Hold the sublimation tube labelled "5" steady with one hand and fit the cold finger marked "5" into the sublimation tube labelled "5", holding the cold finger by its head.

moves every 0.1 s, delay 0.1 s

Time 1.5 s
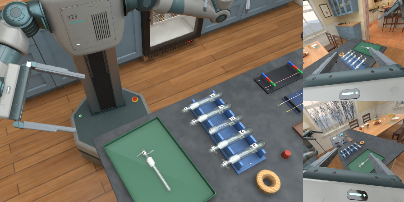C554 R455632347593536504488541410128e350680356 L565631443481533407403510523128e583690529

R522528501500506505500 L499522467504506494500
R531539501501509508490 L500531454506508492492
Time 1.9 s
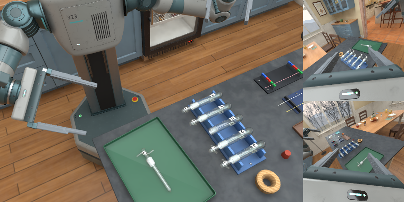C554 R464643347590543497478541411118e354682355 L565639430477539411406515532120e584688528

R538554502500513511500 L500545443508512488500
R537554502500514511480 L501546443508512488483e514465498
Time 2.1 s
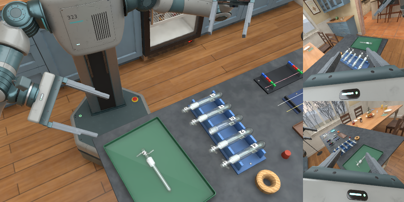C554 R470652347587548491469540414099e357684355 L565646421473545415410519539104e586685527

R536555502500514512500 L501547444509513487500
R534556502501515512481 L502549446509513487484
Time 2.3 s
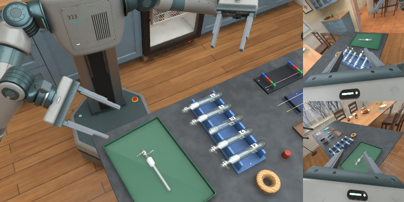C554 R476661347583554485460538416079e363686355 L566654411470551419414523546087e589678527

R529552502501514512500 L502547452509512487500
R524546502501512510500 L503542460508511488500
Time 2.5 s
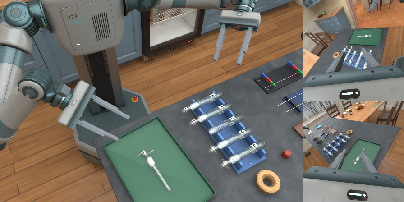C554 R480667347579558480453536419060e365687355 L566660405469556423418526552071e590673526

R519539502500511509500 L503536468507510489500
R516537502500510509480 L504534472507509490483e506389487
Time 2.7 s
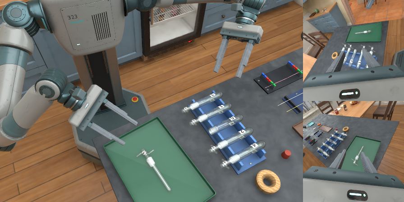C554 R485677347573564475445533424060e373690355 L566668397467562429425528560071e594654525

R515539503500511510500 L505535473507509490500e500382472
R515541502501512510500 L505538472508510489500e496391454
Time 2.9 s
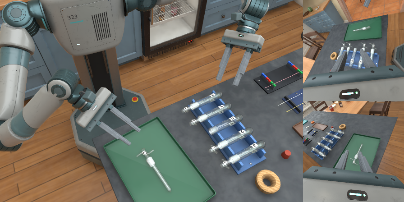C554 R487681347569566472440531426040e375690355 L567672394467566432428529563054e595645524

R514546502501514511490 L505542471508512487492e495413438
R513550502501515513500 L506547470509514486500e495437428
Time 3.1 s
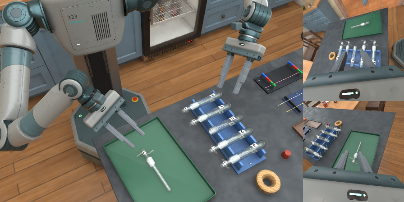C554 R490688348563570468434528430029e380692356 L568678390467571437434530569045e594627519

R511550503501516514500e533502504 L505548473510515486500e496459427
R508546504501515513500e527494500 L505545479510514486500e496475433
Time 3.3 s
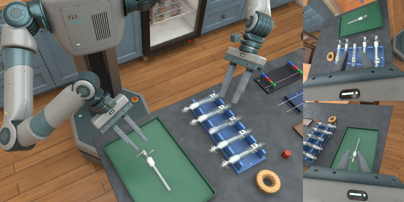C554 R492696348555575463427523436030e385693357 L569686385468576443442532575046e593615509

R504537503500512510500e518488497 L503537485508511489500e497486447
R501528503500508507500e510489496 L501527491505508492500
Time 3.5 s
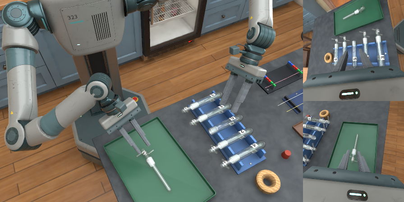C554 R494704348547579460420518443030e390693357 L570693381470581450450531581046e593610498

R499518503500505504500e504492497 L500517495
L499508498501502497500
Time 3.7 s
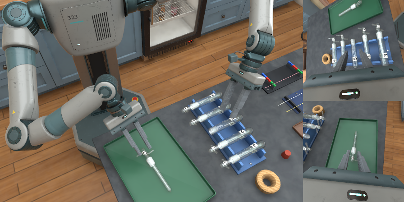C554 R494709348541581457416514447030e392690356 L570698380471584454456531584046e592609490

R499503501
L499500500
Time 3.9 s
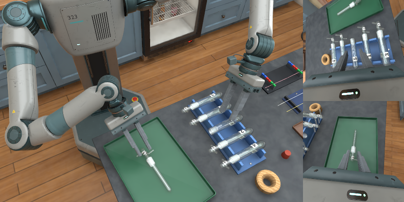C554 R494710348540581457416514448030e393690356 L571699379472585455456531585046e592609489

hold
hold
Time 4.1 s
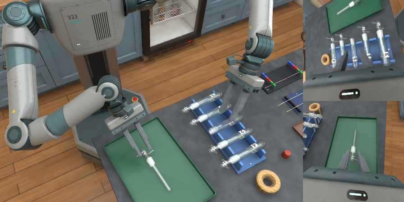C554 R494710348540581457416514448030e393690356 L571699379472585455457531585046e592608488

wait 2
R498498501 L498498501
L498497502
hold
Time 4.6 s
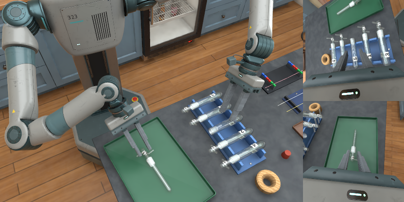C554 R494710348540581457416514448030e392690356 L571699379472585455457531585046e592608488

hold
R498499501
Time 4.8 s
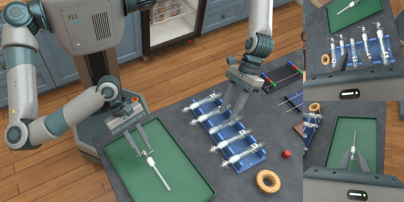C554 R494710348540581457416514448030e392690356 L571699379472585455457531585046e592608489

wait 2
R500505501e499499499 L499506498
R501511502e497498498 L501514495
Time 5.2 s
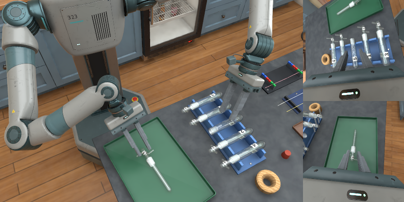C554 R494710349540581457416514448030e392690356 L571699379472585455457531585046e592608488

R501517502e495496497 L502522493500501500500
R501520502e495500499 L503525492
